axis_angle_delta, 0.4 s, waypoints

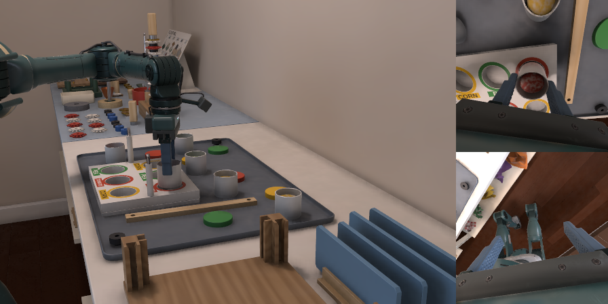R 269 -175 296, -1 0 -100, 0 -100 0, 110. L 421 321 82, 0 0 -100, 26 -97 0, 53. Base. Camera 860 -734 448, -26 92 -29, 96 27 -2

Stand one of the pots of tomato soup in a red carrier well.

right position: 0.0 0.0 0.0
left position: -0.1 -0.1 -2.1; gripper: 4.9
base: 0.0 0.0 0.0
